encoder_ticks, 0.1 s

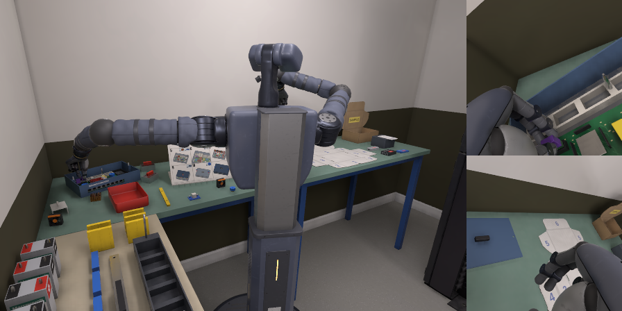R joints 112 37 -85 100 73 -104 84, 561 -180 329, 0 1 -100, 88 -47 0, 29, tips 15 25 124, 24 69 125, 7 69 125, -10 40 66, -21 39 60. L joints 66 96 -88 66 88 -33 21, 392 795 56, 5 3 -100, -71 -70 -5, 2, tips 15 -38 123, 24 -55 126, 5 -56 125, -10 -43 56, -22 -42 51. Torso joints 693. Base. Camera -870 237 547, 94 -12 -31, -12 -99 1
3322,2474,1086,3184,2878,862,3009,29,15,25,124,24,69,125,7,69,125,-10,40,66,-21,39,60,2798,3140,1052,2797,3050,1674,2291,2,15,-38,123,24,-55,126,5,-56,125,-10,-43,56,-22,-42,51,693,0,0,2048

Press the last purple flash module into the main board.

3322,2473,1086,3184,2878,862,3009,29,16,25,124,24,69,125,7,69,125,-10,41,66,-21,39,60,2797,3139,1050,2795,3052,1677,2289,0,23,-79,98,18,-28,112,5,-33,111,-11,-43,56,-21,-42,51,693,0,0,2048
